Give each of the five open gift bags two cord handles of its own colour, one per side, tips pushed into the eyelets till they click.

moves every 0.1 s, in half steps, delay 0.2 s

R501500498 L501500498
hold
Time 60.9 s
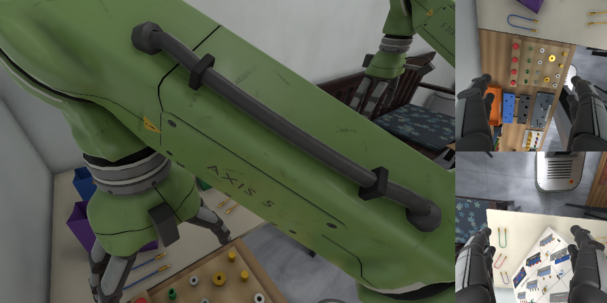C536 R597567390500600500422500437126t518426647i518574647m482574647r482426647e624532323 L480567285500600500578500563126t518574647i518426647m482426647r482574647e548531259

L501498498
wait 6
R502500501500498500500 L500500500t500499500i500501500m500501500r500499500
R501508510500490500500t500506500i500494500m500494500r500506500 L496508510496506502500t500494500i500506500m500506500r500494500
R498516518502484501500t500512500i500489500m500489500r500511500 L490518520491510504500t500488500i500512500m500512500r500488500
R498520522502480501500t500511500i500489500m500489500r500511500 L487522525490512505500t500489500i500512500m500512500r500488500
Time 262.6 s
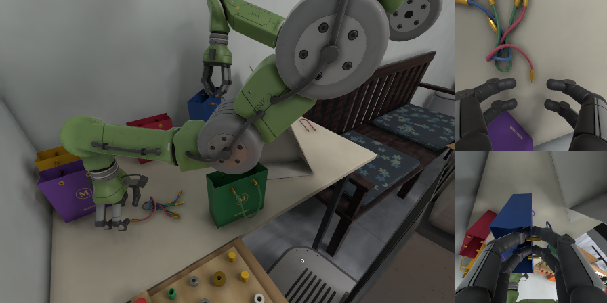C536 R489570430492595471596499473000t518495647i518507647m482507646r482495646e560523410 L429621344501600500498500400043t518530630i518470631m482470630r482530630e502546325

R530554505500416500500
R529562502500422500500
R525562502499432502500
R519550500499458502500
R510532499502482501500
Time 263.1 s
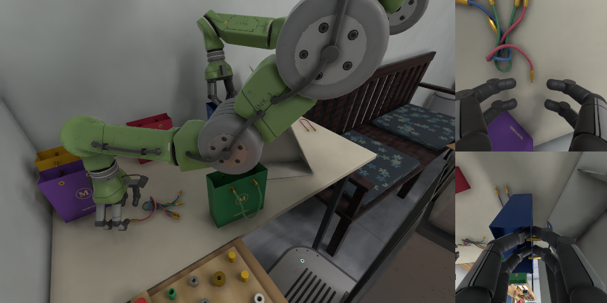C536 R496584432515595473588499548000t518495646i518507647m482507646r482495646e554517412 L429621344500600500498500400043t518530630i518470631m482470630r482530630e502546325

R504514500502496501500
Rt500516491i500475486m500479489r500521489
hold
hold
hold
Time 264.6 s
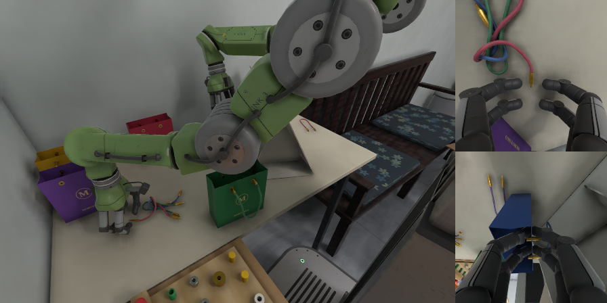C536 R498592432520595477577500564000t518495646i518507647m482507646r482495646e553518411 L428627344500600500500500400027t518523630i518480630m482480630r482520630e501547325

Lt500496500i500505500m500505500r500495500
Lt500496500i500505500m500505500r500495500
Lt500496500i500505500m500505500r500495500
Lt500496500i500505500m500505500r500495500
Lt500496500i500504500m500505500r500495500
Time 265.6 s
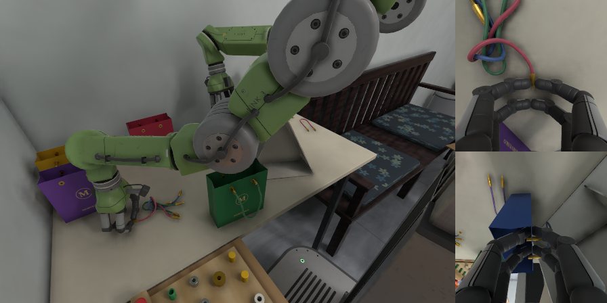C536 R498592432520595477576500564000t518495646i518507647m482507646r482495646e553518411 L427628344499600500500500400003t518512630i518492631m482493631r482507631e500546325

Lt500484488i500525479m500525479r500475479
Rr500520489 L504498500t500483489i500526480m500526479r500474479
L508486503500506500500
L511472505500514500500
L516462512500524500500t500483488i500526479
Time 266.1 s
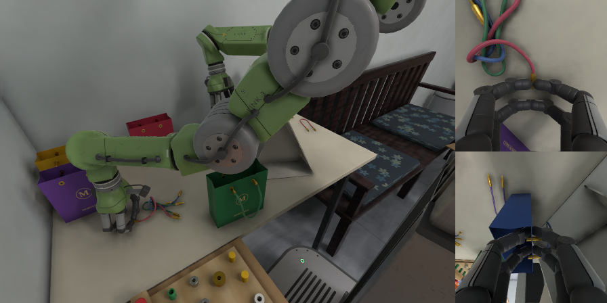C536 R498592432520595477577500564000t518495646i518507647m482507646r482495646e553518411 L428629344500600500500500400000t519510629i518494629m482495629r482505629e501546325

L522458521498534499500
L527460536500546500500
L529466547500554500500
L529470551500560500500
L527472555500560500500
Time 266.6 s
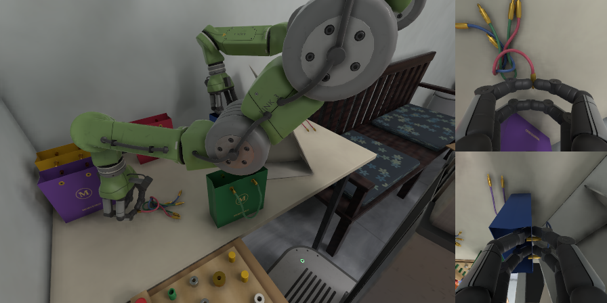C536 R498592432520595477576500564000t518495646i518507647m482507646r482495646e553518411 L432620349499600500473500404000t519510630i518494630m482495629r482505629e506547325

L523476557499560497500
L516474560501560498500
L508474562500558500500
L503478563500556500500
L496476562500554500500
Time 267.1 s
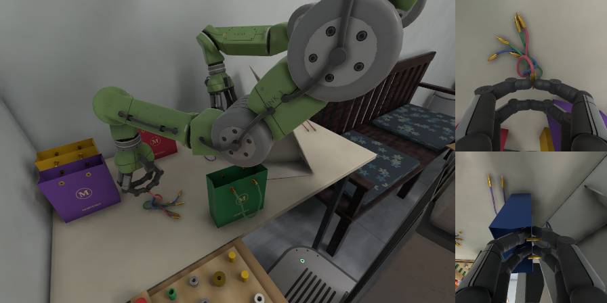C536 R498592432520595477577500564000t518495646i518507647m482507646r482495646e553518411 L438612364500600500426500432000t519510630i518494630m482495629r482505629e508546329

L495472561501554498500
Rt500517491i500474485m500480490r500519490 L494466558501552498500
L493460552502550501500
L495452542502546501500
L496442533500542500500
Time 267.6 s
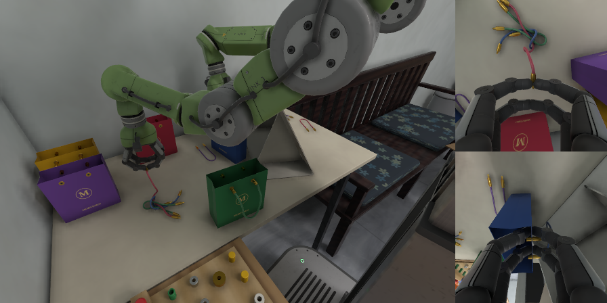C536 R498592432520595477577500564000t518495646i518507647m482507646r482495646e553518411 L437606380500600500403500477000t519510630i518494630m482495629r482505629e502541338

L497438524500536500500
L497434517500532500500
L499434513500530500500
L499432513500530500500
L499434513500530500500
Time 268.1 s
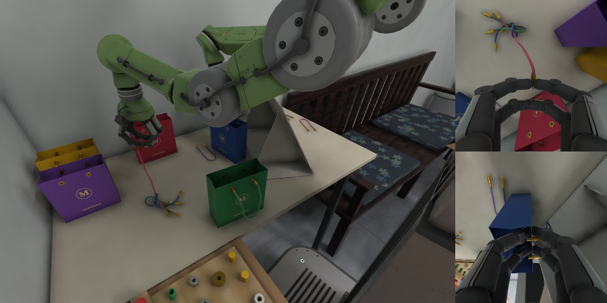C536 R498592432520595477577500564000t518495646i518507647m482507646r482495646e553518411 L435591389500600500401500514000t519510630i518494630m482495629r482505629e498535343

L499436513500528500500
L499446509500524500500
L498460506500518500500
L501476503
L502490501498502499500
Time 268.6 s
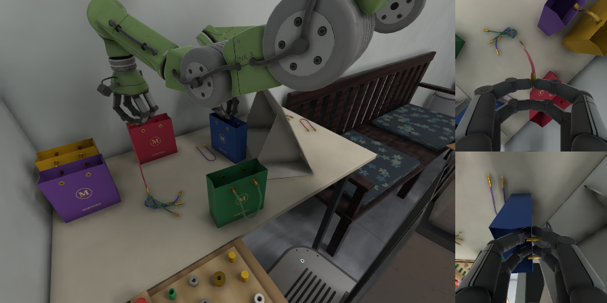C536 R498592432520595477577500564000t518495646i518507647m482507646r482495646e553518411 L435574392500600501408499539000t519510630i518494630m482495629r482505629e495528346

hold
hold
hold
hold
hold
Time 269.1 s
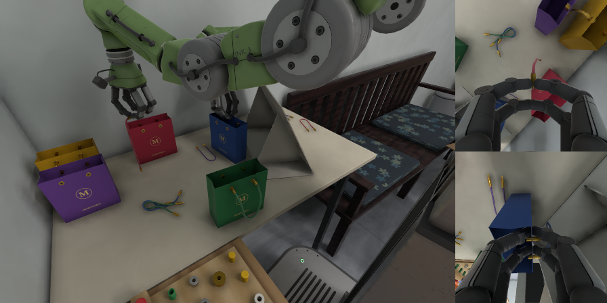C536 R498592432520595477577500564000t518495646i518507647m482507646r482495646e553519411 L434571392500600500410500543000t519510630i518494630m482495629r482505629e494526347

hold
hold
hold
hold
Li500526477
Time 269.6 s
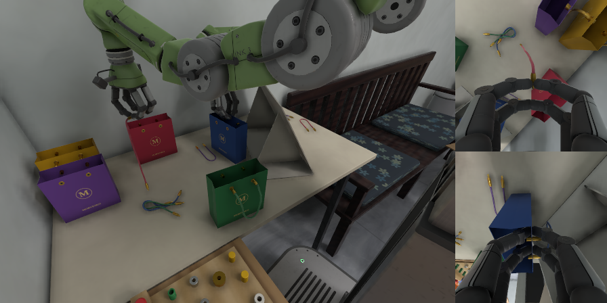C536 R498592432520595477577500564000t518495646i518507647m482507646r482495646e553519411 L434571392500600500410500543000t519510630i518494630m482495629r482505629e494526347

hold
hold
hold
hold
hold
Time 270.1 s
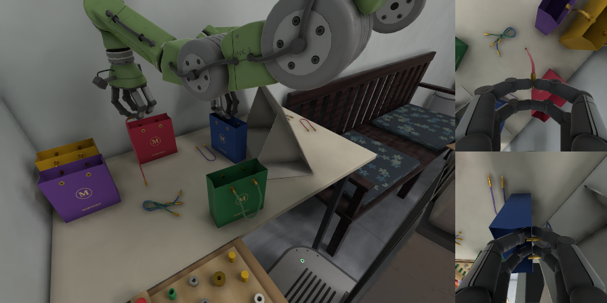C536 R498592432520595477577500564000t518495646i518507647m482507646r482495646e553519411 L434571392500600500410500543000t519510630i518494630m482495629r482505629e494526347

hold
hold
hold
hold
hold
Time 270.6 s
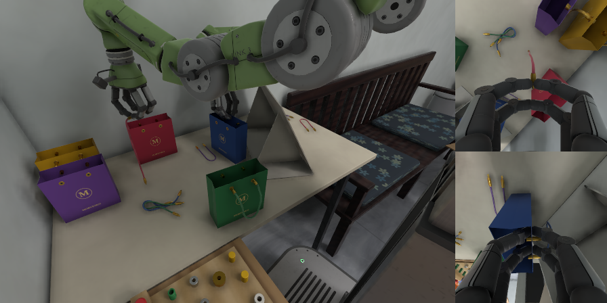C536 R498592432520595477577500564000t518495646i518507647m482507646r482495646e553519411 L434571392500600500410500543000t519510630i518494630m482495629r482505629e494526347

hold
hold
Rt500517490i500473484r500518491
hold
hold
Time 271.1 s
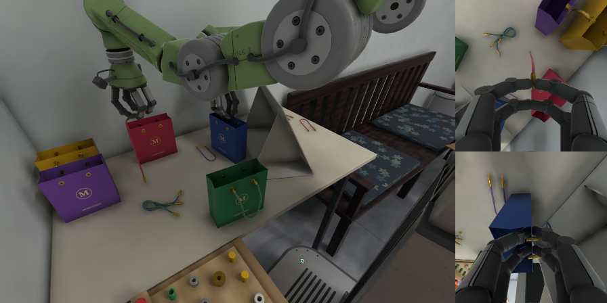C536 R498592432520595477577500564000t518495646i518507647m482507646r482495646e553519411 L434571392500600500410500543000t519510630i518494630m482495629r482505629e494526347

hold
hold
hold
hold
hold
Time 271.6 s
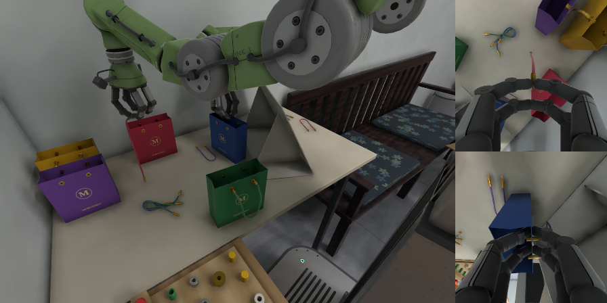C536 R498592432520595476577500564000t518495646i518507647m482507646r482495646e553518411 L434571392500600500410500543000t519510630i518494630m482495629r482505629e494526347

hold
hold
hold
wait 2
L510522499500508500500
L517550499500514500500
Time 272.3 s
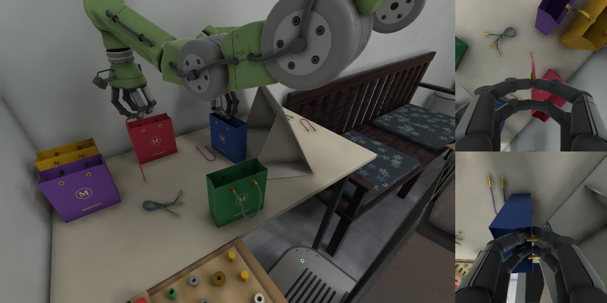C536 R498592432520595476577500564000t518495646i518507647m482507646r482495646e553518411 L434571392500600500410500543000t519510630i518494630m482495629r482505629e494526347

L524578496500520500500
L528594497502524501500
L533604497502526501500
L533602500501526503500
L532598506501524503500
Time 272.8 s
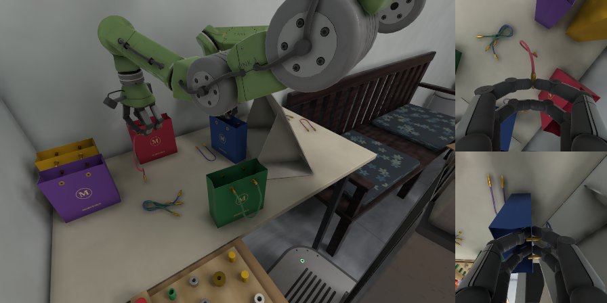C536 R498592432520595476577500564000t518495646i518507647m482507646r482495646e553518411 L438587392501600500417501555000t519510630i518494630m482495629r482505629e499533344

L532592509502520501500
L532582513502516501500
L531574518502514501500
L532564520502510501500
L535558522500508500500
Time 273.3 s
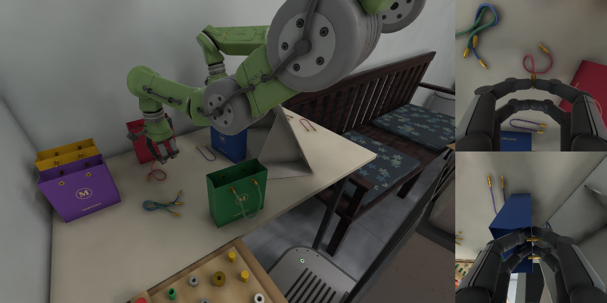C536 R498592432520595476577500564000t518495646i518507647m482507646r482495646e553518411 L447613394500600500430500571000t519510630i518494630m482495629r482505629e504541343

L538542526
L537526528502502501500
L530514524
L521508516
L514502509
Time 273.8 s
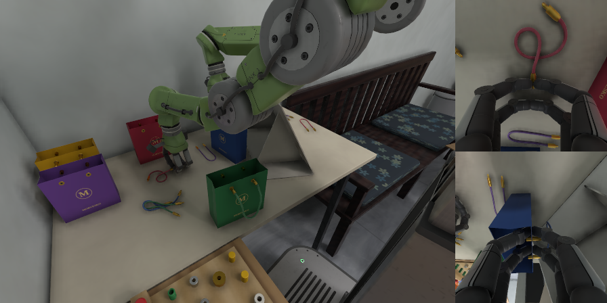C536 R498592432520595476577500564000t518495646i518507647m482507646r482495646e553518411 L455627400500600500434500575000t519510630i518494630m482495629r482505629e506542346

hold
hold
hold
hold
hold
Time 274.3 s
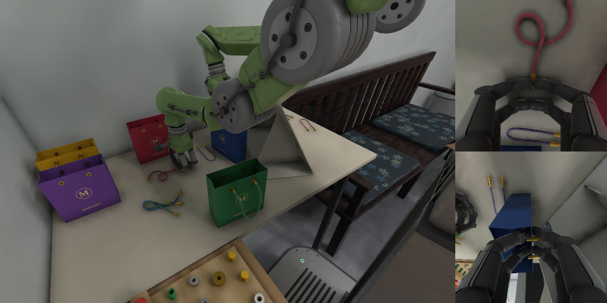C536 R498592432520595476577500564000t518495646i518506647m482507646r482495646e553518411 L458628403500600501434500575000t519510630i518494630m482495629r482505629e507542347

hold
Rt501518490m499481490
hold
hold
hold
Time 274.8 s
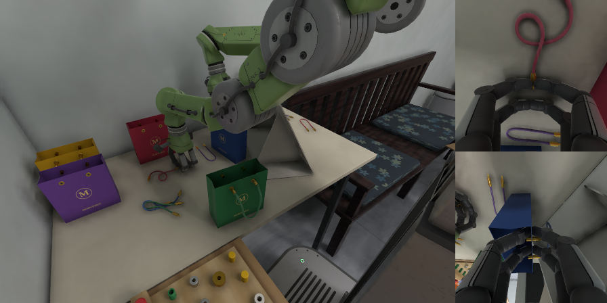C536 R498592432520595476577500564000t518495646i518507647m482507646r482495646e553518411 L458628403500600501434500575000t519510630i518494630m482495629r482505629e507542347

hold
hold
hold
hold
hold
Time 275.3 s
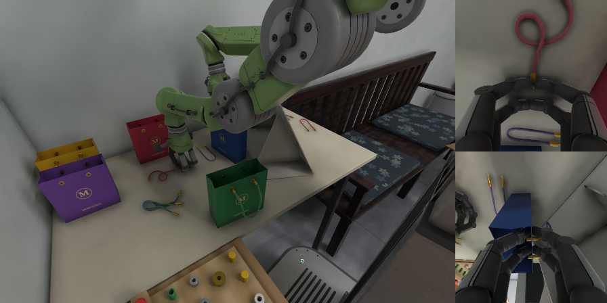C536 R498592432520595476577500564000t519495646i518507647m482507646r482495646e553518411 L458628402500600501434500575000t519510630i518494630m482495629r482505629e507542347

hold
hold
hold
L512498510t500485490i501523481m500522483r500478483
L523498519t500493496i501511493m500511494r500490494
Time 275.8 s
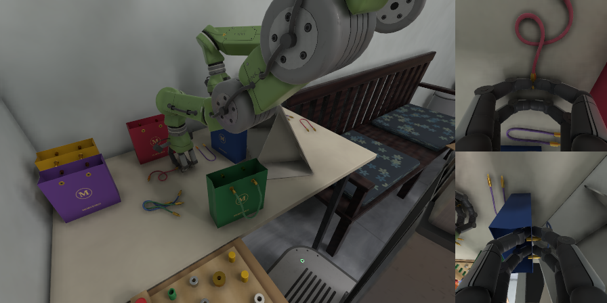C536 R498592432520595476577500564000t519495646i518507647m482507646r482495646e553518411 L458628403500600501434500575000t519510630i518494630m482495629r482505629e507542347

L527498522t500501500i500501500m500501500r500499500
L524498518i500499500m500499500r500501500
L517498511t500502500i500498500m500499500r500501500
Lt500502500i500498500m500498499r500501499
Lt500505500i500495500m500496500r500504500
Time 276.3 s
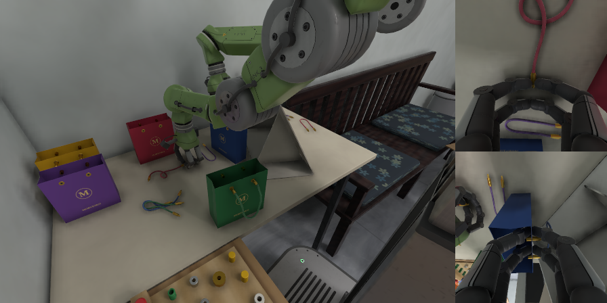C536 R498592432520595476577500564000t519495646i518507647m482507646r482495646e553518411 L463628407500600500434500575003t519512630i518493630m482493630r482507630e509542348

L500496500t500509500i500488500m500489500r500512500
L500480500t500513501i500484500m500484501r500517501
L500462493500504500500t500514501i500483500m500482500r500518500
L502456463499522502500t500508501m500487500r500513500
L503460431499540502500r500507500
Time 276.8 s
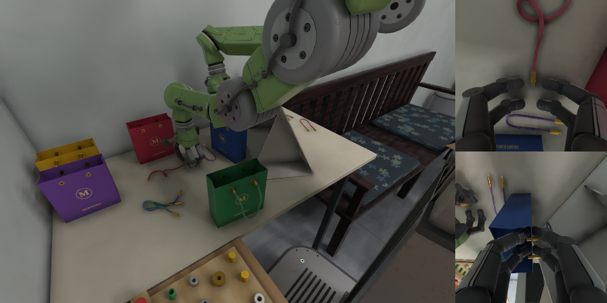C536 R498592432520595476577500564000t519495646i518507647m482507646r482495646e553518411 L463626407500600501434500575023t519522631i518482630m482483630r482517630e509542348

L506474404500554500500
L507486388498564499500t500500499
L506492383498568499500
L506494383497568501500
L507494384497568501500
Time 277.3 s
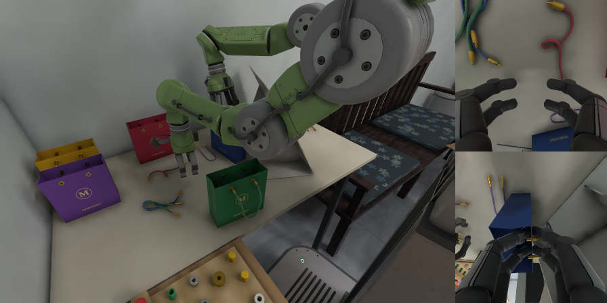C536 R498592432520595476577500564000t519495646i518507647m482507646r482495646e553518411 L464618385500600501473499596043t519530631i518471630m482471630r482529630e518547333

L507494384497568501500
L506498383497568501500
L505504392497564501500
Rt500518490i500473483m500482491r500517492 L505518425500544500500
L504528460500522500500
